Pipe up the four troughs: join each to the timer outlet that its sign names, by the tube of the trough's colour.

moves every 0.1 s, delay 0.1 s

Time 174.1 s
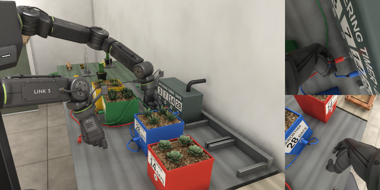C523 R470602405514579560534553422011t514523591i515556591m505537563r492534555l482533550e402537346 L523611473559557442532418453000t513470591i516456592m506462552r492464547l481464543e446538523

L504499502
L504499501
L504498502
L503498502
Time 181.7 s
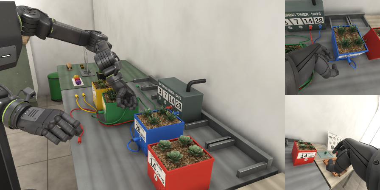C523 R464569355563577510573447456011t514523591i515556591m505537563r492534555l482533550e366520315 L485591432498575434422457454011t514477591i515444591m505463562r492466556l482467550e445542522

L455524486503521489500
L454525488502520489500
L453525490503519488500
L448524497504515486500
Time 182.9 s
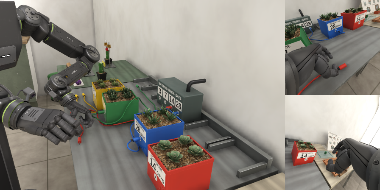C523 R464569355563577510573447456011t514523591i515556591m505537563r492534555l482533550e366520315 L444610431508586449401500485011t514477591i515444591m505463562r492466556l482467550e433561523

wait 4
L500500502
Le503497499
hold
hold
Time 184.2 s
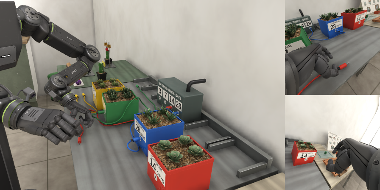C523 R464569355563577510573447456011t514523591i515556591m505537563r492534555l482533550e366520315 L444610431508586449401500485011t514477591i515444591m505463562r492466556l482467550e433561523

L494506496503494500500e405567494
L496510505505490500500e398558485
L496515505505490500500e418541479
L497518503505492500500e442525479
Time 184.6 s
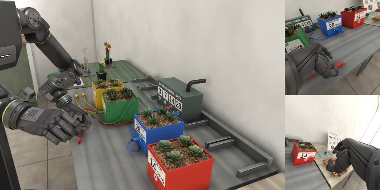C523 R464569355563577510573447456011t514523591i515556591m505537563r492534555l482533550e366520315 L442611428509587452402499480011t514477591i515444591m505463562r492466556l482467550e407580520

L498518499e466514483
L499515497e479508488
L500511498e486505492
R499499501 L500506499e489504494
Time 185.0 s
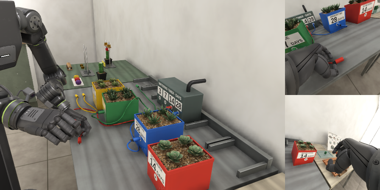C523 R464569355563577510573447456011t514523591i515556591m505537563r492534555l482533550e366520315 L442617429512589457404500473011t514477591i515444591m505463562r492466556l482467550e391587514

L499503500
hold
hold
hold
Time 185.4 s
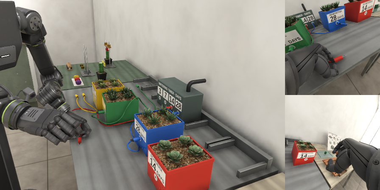C523 R464569355563577510573447456011t514523591i515556591m505537563r492534555l482533550e366520315 L442619428512589456404500473011t514477591i515444591m505463562r492466556l482467550e388588513

Lt500495500i500505500
Le494501497
hold
L499499501i500505500
Li500505500
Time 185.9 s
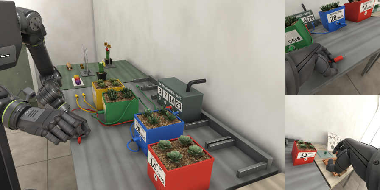C523 R464569355563577510573447456011t514523591i515556591m505537563r492534555l482533550e366520315 L442619428512589456404500473005t514473591i515448592m505463562r492466556l482467550e386588512

L500499501t500499500i500505500
Lt500498500i500505500
Lt501497500i501505500
Lt500496500i500501500
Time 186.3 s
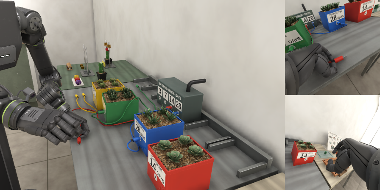C523 R464569355563577510573447456011t514523591i515556591m505537563r492534555l482533550e366520315 L442619428512589456404500473001t514472591i515453592m505463562r492466556l482467550e386588512

Lt501498498i501503498
Lt501493496i502507495m500500498r500500498l500500498
Lt501492496i502509495m500500497
Lt500495498i500506497r500500497
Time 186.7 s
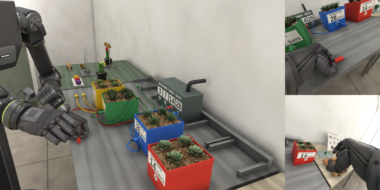C523 R464569355563577510573447456011t514523591i515556591m505537563r492534555l482533550e366520315 L442619428512589456404500473000t515470590i516454592m505463562r492466555l482467549e386588512

Lm500500497l500500498
Lr500500498
Lm500500497r500500498l500500498
hold
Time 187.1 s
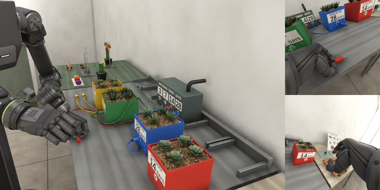C523 R464569355563577510573447456011t514523591i515556591m505537563r492534555l482533550e366520315 L442619428512589456404500473000t514470591i516455592m505463558r492466552l482467547e386588512

Lm500500497r500500498l500499498
hold
Lm500500498r500500498l500499498
L499497501t502491495i502508495r500499498
L499491501t503487493i503512492e494502496
L500484499500502500500t503486492i503513491e493503494
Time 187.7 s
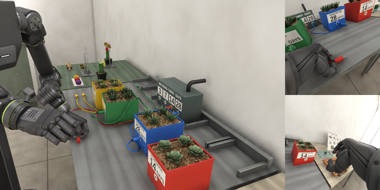C523 R464569355563577510573447456011t514523591i515556591m505537563r492534555l482533550e366520315 L442619428512589456404500473000t514470591i516455592m505463554r492466549l482466544e386588512

L503478496500506500500m500499499r499499499e494503492
L506479492500511500500l500499499e501502492
L510484489500517500500e512500496
L513490486500521500500r500499499
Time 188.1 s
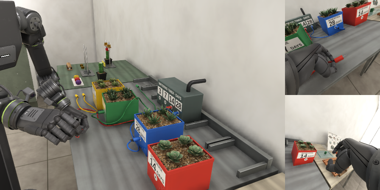C523 R464569355563577510573447456011t514523591i515556591m505537563r492534555l482533550e366520315 L443612427509589456402500479000t514470590i516456591m505462553r491465548l482465543e384589510

L514495485500523500500
L514498485500523500500t503483490i504515489
L513499485500523500500t503480488i504517487
L513499485499523500500t504478485i505519484
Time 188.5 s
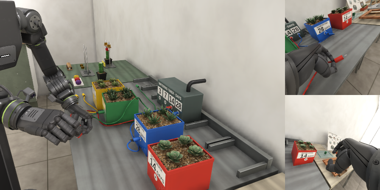C523 R464569355563577510573447456011t514523591i515556591m505537563r492534555l482533550e366520315 L447610422498590456400500505000t514470590i516456591m505462553r492464547l482465543e394588510

L513499485499523500500t505476482i506521481
L513499485499523500500t505474480i506523479
L513499484500523500500t505473478i506524477
L514499484500523500500
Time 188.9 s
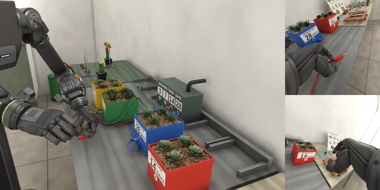C523 R464569355563577510573447456011t514523591i515556591m505537563r492534555l482533550e366520315 L451610416485589458405500533000t514469590i516456591m505462553r492464547l482465543e407584512

L514500484500523500500
L514499484500523500500
L513499485500522500500
L513499484500522500500
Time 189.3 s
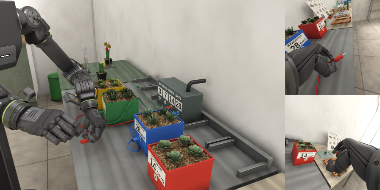C523 R464569355563577510573447456011t514523591i515556591m505537563r492534555l482533550e366520315 L456610410474590464418500558000t514468591i516455592m505462553r492464547l482465543e420579509

L513500484500523500500
L513499483500523500500
L513499484500523500500
L512498485500522500500
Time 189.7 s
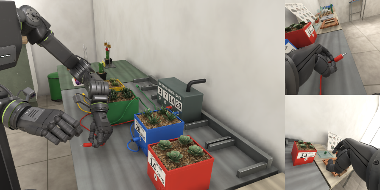C523 R464569355563577510573447456011t514523591i515556591m505537563r492534555l482533550e366520315 L461610405465590472437500578000t514468591i516455592m505462553r492464547l482465543e430573503

L510499486500523500500
L508498488500523500500
L506499491500523500500
L503499495500523500500e514487474
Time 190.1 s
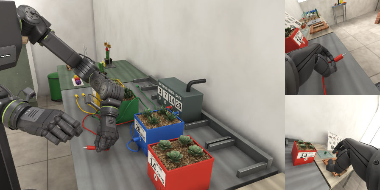C523 R464569355563577510573447456011t514523591i515556591m505537563r492534555l482533550e366520315 L465610400459589483461499592000t514468591i516455592m505462553r492464547l482465543e437569493

L500499498499522499500e513487477
L497499501499522499500
L495499504500523500500t505475480i506524478m500500499
L493499506500523500500t504478484i505521483r500499499l500500499e508489480
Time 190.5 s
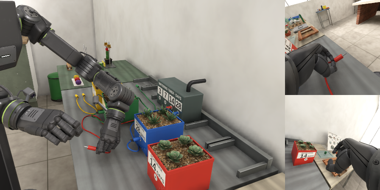C523 R464569355563577510573447456011t514523591i515556591m505537563r492534555l482533550e366520315 L465610399456590494487500599000t514468591i516455592m505462553r492464547l482465543e442565485

L493500506500522500500t503482488i504518487m500500498r500499498e509486482
L494501505500520500500t502486491i503515490e509485483
L494503505500517500500r499500500e509486483
L495507505500515500500m500500501r500500501l500500501e506488484
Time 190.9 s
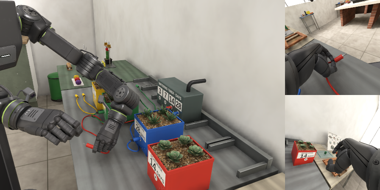C523 R464569355563577510573447456011t514523591i515556591m505537563r492534555l482533550e366520315 L463611400456590506514500599000t514469591i516456592m505462551r492463546l481464542e445561480

L495512504500513500500e504490483
L496516503500510500500e502492483
L498517503e501494485
L499515502e500496488
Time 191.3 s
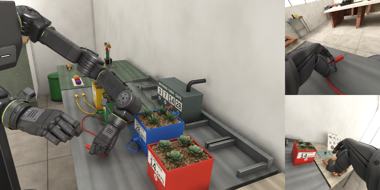C523 R464569355563577510573447456011t514523591i515556591m505537563r492534555l482533550e366520315 L462614402457589513531500595000t514469591i516456592m505462552r492463547l481464543e446557474

L500511502e500497491
hold
L499502501500500499500
hold
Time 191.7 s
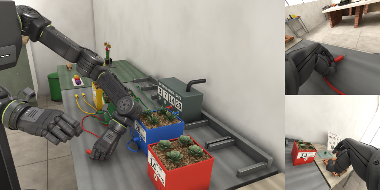C523 R464569355563577510573447456011t514523591i515556591m505537563r492534555l482533550e366520315 L462619402458589514532500595000t514469591i516456592m505462552r492463547l481464543e447556472

hold
hold
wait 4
Lt502487492i502512491m500500501r500501501
Lt502495496i501503496m500501504r500500502l500500501
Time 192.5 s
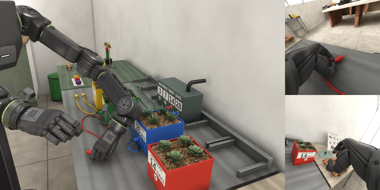C523 R464569355563577510573447456011t514523591i515556591m505537563r492534555l482533550e366520315 L462619402458590514532500595000t514469591i516456592m505462552r492463547l481464543e447556472

L499499501t501504499i499492499m500501506r500503505l501503504
Lt500508500i498489500m500502507r500502504l501503506
L499498501t500509501i498488500m500501506r500501503
L499496501t500506501i499493501m500500504r500500502l500500503
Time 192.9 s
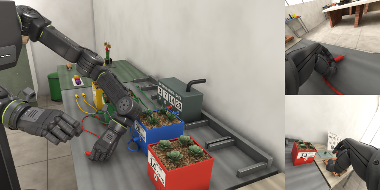C523 R464569355563577510573447456011t514523591i515556591m505537563r492534555l482533550e366520315 L462619402458590514532500595003t515472590i516450591m505463558r492466551l482467546e447556472

L499492500t500502500i500498500
L498487499r500500502l500500501
L498479498i500501500m500500501l501500501
L498469497r500500502e510485508
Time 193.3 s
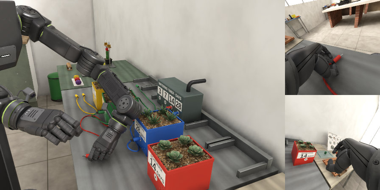C523 R464569355563577510573447456011t514523591i515556591m505537563r492534555l482533550e366520315 L461617402458590514532500595011t514477591i515443592m505463562r492466553l482467549e447556473

L498457498e514477512
L498450499e516471514
L498450500e515470512
L499456501e512474509
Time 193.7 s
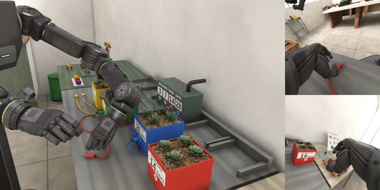C523 R464569355563577510573447456011t514523591i515556591m505537563r492534555l482533550e366520315 L461604401459590514532500595011t514477590i515444592m505464562r492466555l482467550e451549477

L499466501e509479504
L499476501e505485503
L499486501e504489499
L499493501500500500500e502493499
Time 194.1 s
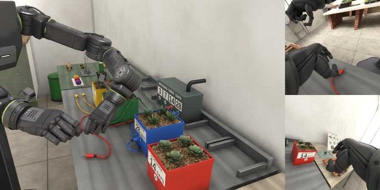C523 R464569355563577510573447456011t514523591i515556591m505537563r492534555l482533550e366520315 L461591401459590514532500595011t514477590i515444592m505464563r492466555l482467550e455541481

L499497501e501496498
L499498501
hold
hold
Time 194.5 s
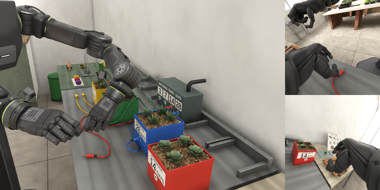C523 R464569355563577510573447456011t514523591i515556591m505537563r492534555l482533550e366520315 L461589401458590514532500595011t514477590i515444592m505464563r492466555l482467550e456539481

hold
L509490504500498498500
L519479507500495495500
L531467510500492492500
L536461511500491491500
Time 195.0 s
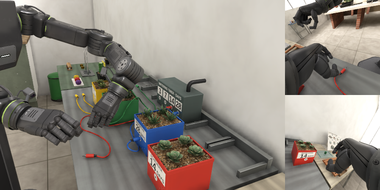C523 R464569355563577510573447456011t514523591i515556591m505537563r492534555l482533550e366520315 L465585402461591513529498596011t514477590i515444592m505464563r492466555l482467550e456537482

L534463510500492492500
L527470508500493494500
L516482505500496496500
L507491503500498498500
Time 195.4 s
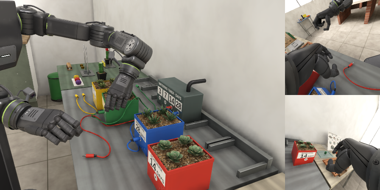C523 R464569355563577510573447456011t514523591i515556591m505537563r492534555l482533550e366520315 L477574405468594510519496598011t514477590i515444592m505464563r492466555l482467550e458530486

hold
hold
hold
B502498501
B507493505
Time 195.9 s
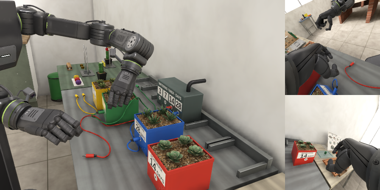C523 R464569355563577510573447456011t514523591i515556591m505537563r492534555l482533550e366520315 L478572405469595510518496598011t514477590i515444592m505464563r492466555l482467550e458528486

B515485511
B523477517
B530470522
B536464526
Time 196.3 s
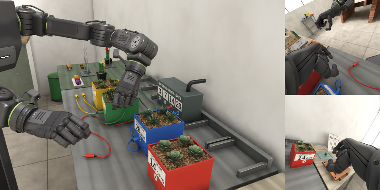C523 R471569351562577512574447459011t514523591i515556591m505537563r492534555l482533550e373520309 L483572402469595508515496599011t514477590i515444592m505464563r492466555l482467550e460528482

B542459530
B546455533
B549452535
B550451536
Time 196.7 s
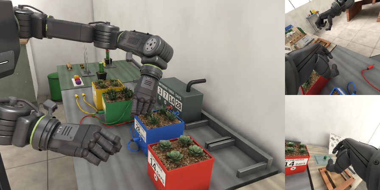C523 R488569339561577518578447466011t514523591i515556591m505537563r492534555l482533550e393520290 L496572390468595506506496600011t514477590i515444592m505464563r492466555l482467550e466528470

B550452536
B548454534
B545457532
B540461529
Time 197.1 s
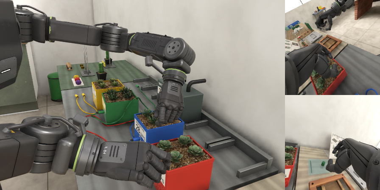C523 R510569328559577524581447474011t514523591i515556591m505537563r492534555l482533550e420520269 L513573379468595503496496600011t514477590i515444592m505464563r492466555l482467550e474528456

B534466526
B528472521
B521479515
B513487509
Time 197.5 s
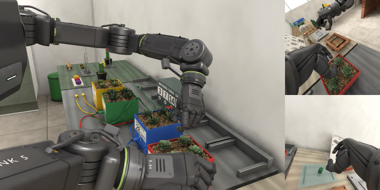C523 R525569322557577528582447479011t514523591i515556591m505537563r492534555l482533550e442520256 L524573374468595501489496599011t514477590i515444592m505464563r492466555l482467550e481528447

hold
hold
hold
hold
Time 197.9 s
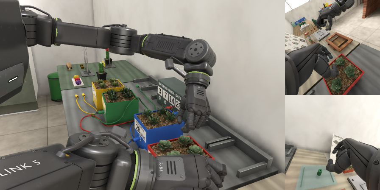C523 R527569322557577529582447481011t514523591i515556591m505537563r492534555l482533550e446520254 L526572373468595500488496599011t514477590i515444592m505464563r492466555l482467550e483528445

hold
hold
hold
hold
